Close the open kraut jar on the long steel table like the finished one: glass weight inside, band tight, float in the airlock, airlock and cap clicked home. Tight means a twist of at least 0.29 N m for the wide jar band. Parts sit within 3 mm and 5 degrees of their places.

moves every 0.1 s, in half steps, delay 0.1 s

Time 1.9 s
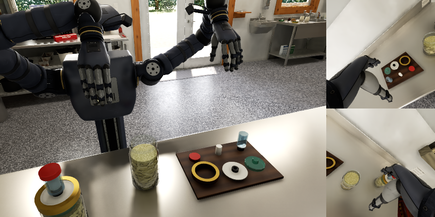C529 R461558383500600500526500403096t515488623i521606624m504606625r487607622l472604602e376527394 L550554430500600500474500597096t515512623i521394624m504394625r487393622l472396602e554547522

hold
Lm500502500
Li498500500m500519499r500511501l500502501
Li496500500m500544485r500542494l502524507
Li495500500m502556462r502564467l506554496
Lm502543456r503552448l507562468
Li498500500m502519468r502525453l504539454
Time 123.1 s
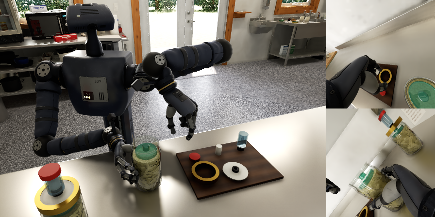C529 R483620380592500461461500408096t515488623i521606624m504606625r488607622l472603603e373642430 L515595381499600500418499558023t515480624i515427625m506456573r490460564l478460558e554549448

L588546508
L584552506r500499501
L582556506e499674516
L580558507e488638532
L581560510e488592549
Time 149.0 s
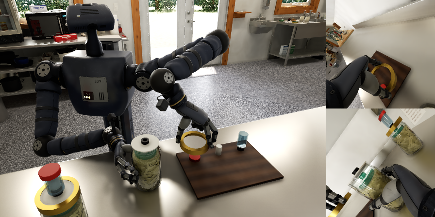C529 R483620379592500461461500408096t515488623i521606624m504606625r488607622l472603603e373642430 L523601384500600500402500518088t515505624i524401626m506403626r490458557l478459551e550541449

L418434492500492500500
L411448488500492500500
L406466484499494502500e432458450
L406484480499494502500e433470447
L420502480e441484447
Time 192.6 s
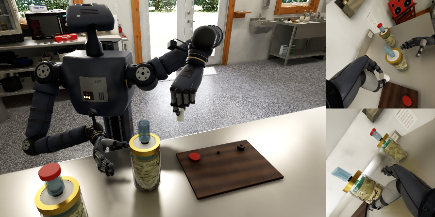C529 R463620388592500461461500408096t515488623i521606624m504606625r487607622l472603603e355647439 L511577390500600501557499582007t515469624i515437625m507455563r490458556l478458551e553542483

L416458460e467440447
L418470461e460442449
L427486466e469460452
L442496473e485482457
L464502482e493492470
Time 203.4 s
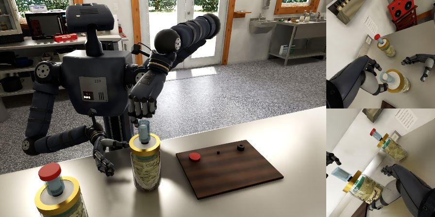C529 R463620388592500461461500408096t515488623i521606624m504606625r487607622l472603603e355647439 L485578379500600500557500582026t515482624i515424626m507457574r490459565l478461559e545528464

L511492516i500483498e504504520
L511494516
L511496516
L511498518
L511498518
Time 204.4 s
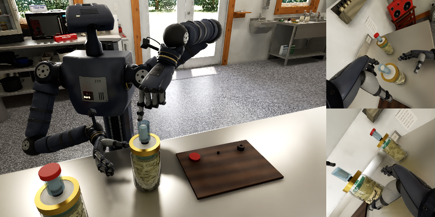C529 R463620388592500461461500408096t515488623i521606624m504606625r487607622l472603603e355647439 L492576388500600500557500582071t515512623i515395624m507457574r490459565l478461559e550534474

L504510508
L501512503
L500514500
L500512500
L500510500
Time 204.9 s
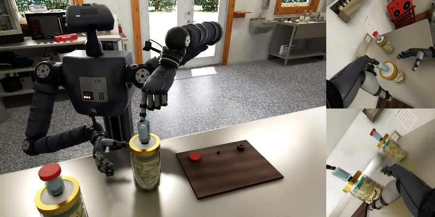C529 R463620388592500461461500408096t515488623i521606624m504606625r487607622l472603603e355647439 L493579390500600500557500582071t515512623i515395624m507457574r490459565l478461559e551537475

L500508500
L499506502
L499506502
L500504500
L500502500
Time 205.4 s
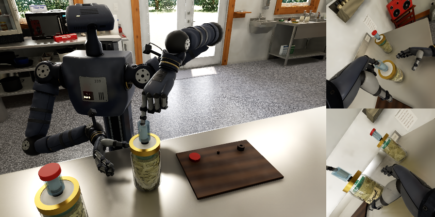C529 R463620388592500461461500408096t515488623i521606624m504606625r487607622l472603603e355647439 L493581390500600500557500582071t515512623i515395624m507457574r490459565l478461559e551537476

L500502500
L500506500
L500508500
hold
hold
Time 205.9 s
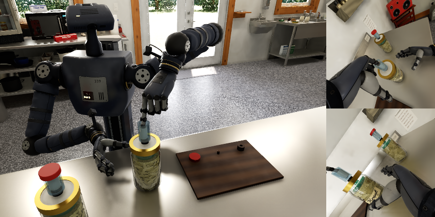C529 R463620388592500461461500408096t515488623i521606624m504606625r487607622l472603603e355647439 L493582390500600500557500582071t515512623i515395624m507457574r490459565l478461559e552538475

hold
L501502503
L503502503
L504502501
L504500501
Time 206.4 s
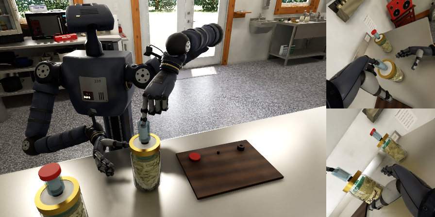C529 R463620388592500461461500408096t515488623i521606624m504606625r487607622l472603603e355647439 L494582390500600500558500582072t515512623i515394623m507457574r490459565l478461559e552538476

hold
L500496500
L500488500
L500478500e492488504
L500474500
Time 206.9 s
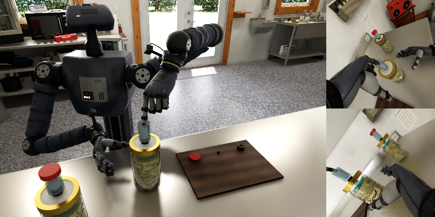C529 R463620388592500461461500408096t515488623i521606624m504606625r487607622l472603603e355647439 L494581390500600500558500582071t515512623i515395624m507457574r490459565l478461559e552538476

L497482501
hold
L500498500
hold
L500500500
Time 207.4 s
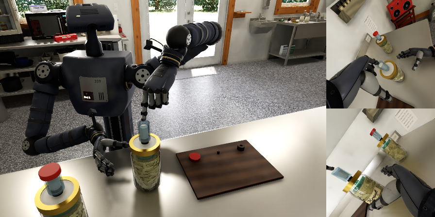C529 R463620388592500461461500408096t515488623i521606624m504606625r487607622l472603603e355647439 L494577390500600500557500582071t515512623i515395624m507457574r490459565l478461559e551537476

hold
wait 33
L501488503t500490501i500505501
L509482505t500483501i500512501
L532502517i500512501
L555532531t500487500i500509499e521548545
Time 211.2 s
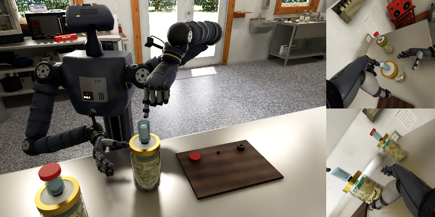C529 R463620388592500461461500408096t515488623i521606624m504606625r487607622l472603603e355647439 L495575391500600500557500582059t515503624i515401626m507457574r490459565l478461559e551537477

L566558536i500510499e519554559
L567572534t500493500i500503500e510546560
L561582526t500489500i500508501m500500498r500500499l500500499e502534553
L555588520t500498500i500503500m499500500r500500501l501500500e496522545
L549592516t500495500i500508500m500500499r500500499l500500499
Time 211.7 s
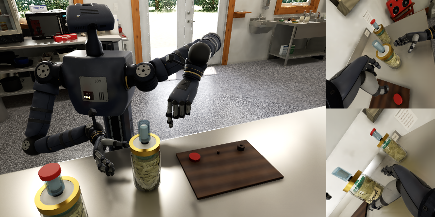C529 R463620388592500461461500408096t515488623i521606624m504606625r487607622l472603603e355647439 L513594399499600500558501582035t515486624i515415626m507457573r490459565l478461559e555550491

L546594513t500504500i500501500m500500501r500500501l500500501
L544594512i500499500m500500501
L541592511
L535578509
L527562507
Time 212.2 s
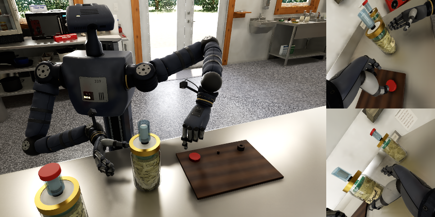C529 R463620388592500461461500408096t515488623i521606624m504606625r487607622l472603603e355647439 L525619403500600500558500582036t515489624i515417625m506457574r490459566l478461560e555555497

L519540506
L513524504
L506510502
hold
hold
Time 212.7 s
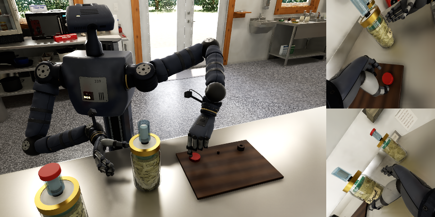C529 R463620388592500461461500408096t515488623i521606624m504606625r487607622l472603603e355647439 L529628404500600500557500582037t515489624i515417625m506457574r490459566l478461560e556557497

hold
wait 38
L500512500
L500524500
L500532500
L500534500t500495500i500504500
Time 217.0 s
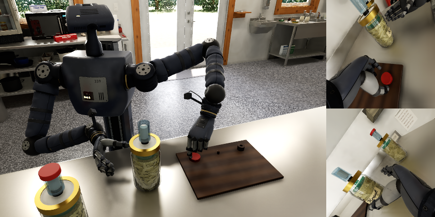C529 R463620388592500461461500408096t515488623i521606624m504606625r487607622l472603603e355647439 L529630404500600500557500582037t515489624i515417625m506457574r490459566l478461560e556557496

L499526502i500505500
L499516502t500495500i500505500
L500508500t500496500i500505500
Lt500497500i500505500
Lt500497500i500505500
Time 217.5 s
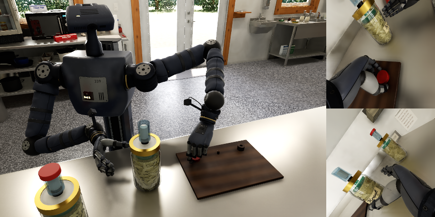C529 R463620388592500461461500408096t515488623i521606624m504606625r487607622l472603603e355647439 L529636404500600500557500582029t515484624i515422625m506457574r490459566l478461560e557558494

Lt500496500i500505500
Lt500496500i500505500
Lt500496500i500506500
Lt500498500i500504500
Lt500492498i501510498m500500498r500500498l501500498
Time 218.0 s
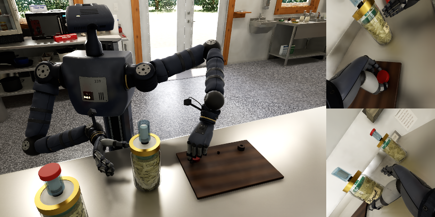C529 R463620388592500461461500408096t515488623i521606624m504606625r487607622l472603603e355647439 L529636404500600500557500582024t515480625i515425626m506457574r490459566l478461560e557558494

Lt501485497i502516496m500500497r500500497
Lt501483496i502518495m500500497l501499497
Lt501483496i502518496m500500497r500500497
Lm500500497r500500497l501500497
Lm500500497l500500498
Lm500500497r500500497l500500498
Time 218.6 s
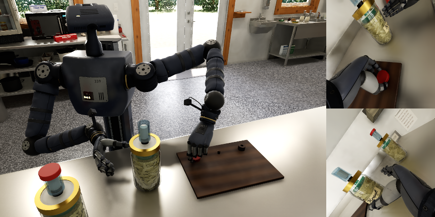C529 R463620388592500461461500408096t515488623i521606624m504606625r487607622l472603603e355647439 L529636404500600500557500582022t515479624i515427625m506457570r490459562l479460556e557558494

Lm500500497l500500498
hold
Lm500500497r500499497l500499498
hold
L500496500
L500486500m500499498r500499499l500499499
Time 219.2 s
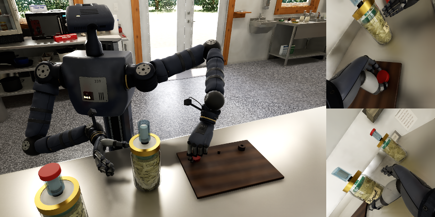C529 R463620388592500461461500408096t515488623i521606624m504606625r487607622l472603603e355647439 L529636404500600500557500582022t515479624i515427625m506457564r490459557l479460552e557558494

L498466499
L495440496
L488420492m500499500r499499499l500499499
L480408485
L473404479e499484491
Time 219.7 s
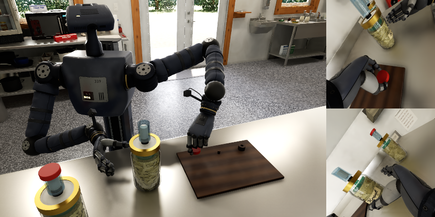C529 R463620388592500461461500408096t515488623i521606624m504606625r487607622l472603603e355647439 L528624403500600500557500582022t515479624i515427625m506455563r490458556l478458551e555556497

L467408472
L462410469
L458412467
L454414466
L450418465e510490438
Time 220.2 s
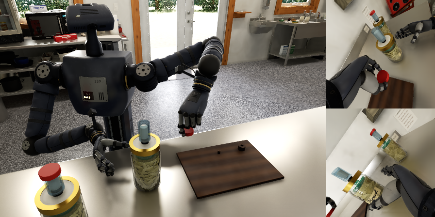C529 R463620388592500461461500408096t515488623i521606624m504606625r487607622l472603603e355647439 L519598396500600500557500582022t515479624i515427625m506455563r490457556l478458551e557554490

L445422463e505484432
L439426461e498474428
L433434459e486454434
L424450461e469432446
L421470466
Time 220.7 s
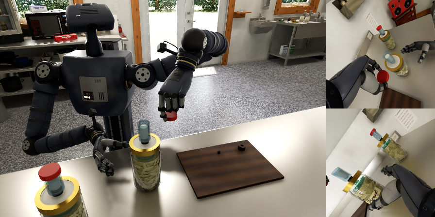C529 R463620388592500461461500408096t515488623i521606624m504606625r487607622l472603603e355647439 L503578385500600501557499582022t515479624i515427625m506455563r490457556l478458551e556546471

L427492472
L444506480
L466510487
L483506494
hold
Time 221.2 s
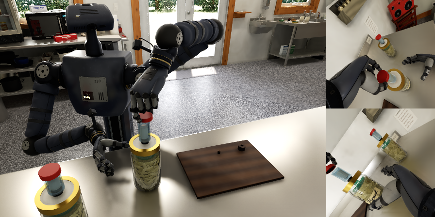C529 R463620388592500461461501408096t515488623i521606624m504606625r487607622l472603603e355647439 L486575379500600501557499582022t515479624i515427625m506455563r490457556l478458551e548533462

L497500501
L500500500
hold
hold
L500500500
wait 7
L499508502
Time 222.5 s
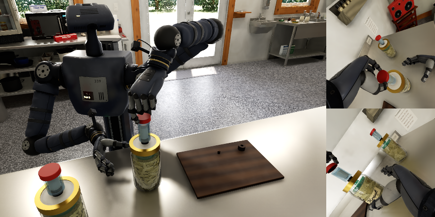C529 R463620388592500461461500408096t515488623i521606624m504606625r487607622l472603603e355647439 L486576378500600500558500582022t515479624i515427625m506455563r490457556l478458551e548532461

L499516504
L499520502
L499520502
L500516500
L500508500
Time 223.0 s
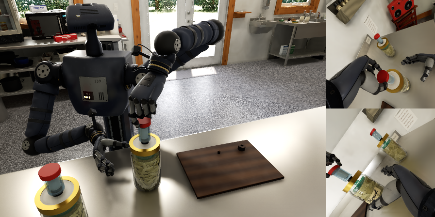C529 R463620388592500461461500408096t515488623i521606624m504606625r487607622l472603603e355647439 L485580379500600500558500582022t515479624i515427625m506455563r490457556l478458551e548533461

L500504500
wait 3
L500502500
L500500500t500487498i501513498
Lt500496499i500505499
Lt500501500i500499500
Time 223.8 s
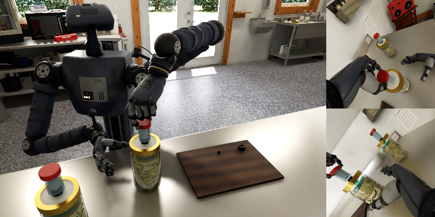C529 R463620388592500461461500408096t515488623i521606624m504606625r487607622l472603603e355647439 L486580379500600500557500582023t515479624i515426625m506455563r490457556l478458551e549534461

Lt500502500i500498500
Lt500503500i500497500
Lt500504500i500496500
hold
Lt500503500m500501505r500502503l500500502
Lm500502507r500502506l501502505
Lm500502507r500501505l501503506
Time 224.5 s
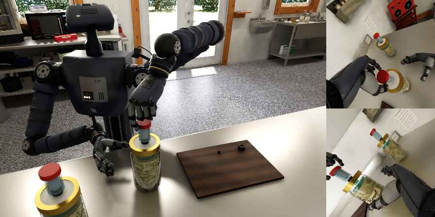C529 R463620388592500461461500408096t515488623i521606624m504606625r487607622l472603603e355647439 L486581379500600500558500582031t515484624i515421625m506455564r490458556l478458551e549534461

L500498500t500501500m500500506r500500503l501501503
L500490500m500500504r500500502l500500502
L499482502m500500503r500500502l500500502
L503480505m500500502
L507480511r500500502
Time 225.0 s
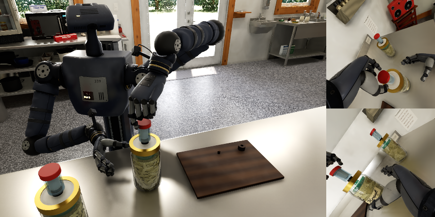C529 R463620388592500461461500408096t515488623i521606624m504606625r487607622l472603603e355647439 L486579379500600500558500582031t515485624i515421625m506457573r490459563l478460557e548533461

L515486518r500500502l501500501
L522496524
L521502526r500500502e515520526
L517504520l500501501
L509502511r500501501
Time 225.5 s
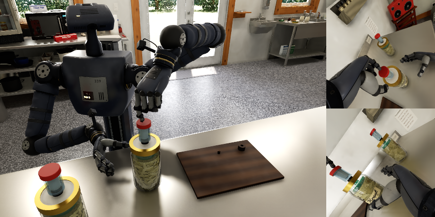C529 R463620388592500461461500408096t515488623i521606624m504606625r487607622l472603603e355647439 L489576383500600500558500582031t515485624i515421625m506457574r490459565l479460559e552537466

hold
hold
hold
L499500502
hold
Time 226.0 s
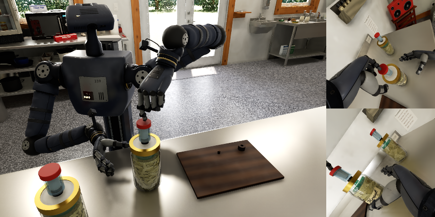C529 R463620388592500461461500408096t515488623i521606624m504606625r487607622l472603603e355647439 L491576385500600500558500582031t515485624i515421625m506457574r490460566l478461560e552539468

hold
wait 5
L500504500
L498510499
L498512499
L500512500
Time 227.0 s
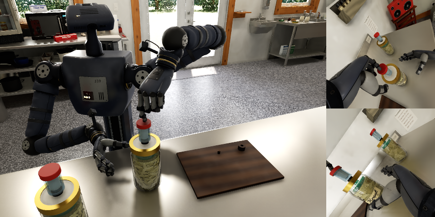C529 R463620388592500461461500408096t515488623i521606624m504606625r487607622l472603603e355647439 L491577385500600500557500582031t515485624i515421625m506457574r490460566l478461560e553539468

L502516501
L502520501
L500524500i501499501
L500528500
L502530501
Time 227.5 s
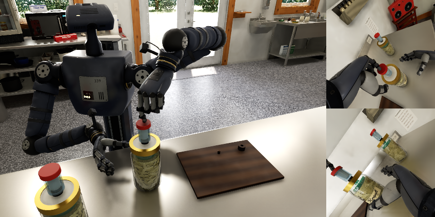C529 R463620388592500461461500408096t515488623i521606624m504606625r487607622l472603603e355647439 L491578385499600497557503582031t515485624i515422625m506457574r490460566l478461560e554541468

L502534501
L502540501i501497501
L503544499
L502502494502500501500
Li502496502
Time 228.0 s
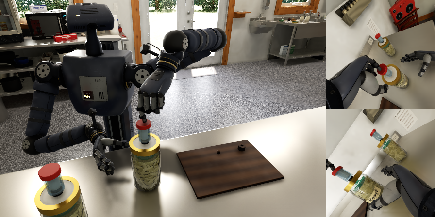C529 R463619389592500461461500408096t515488623i521606624m504606625r487607622l472603603e355647439 L491579385497600495557506582031t515485624i514422625m506457574r490460566l478461560e554542469

Li501499501
Li500501500
hold
hold
hold
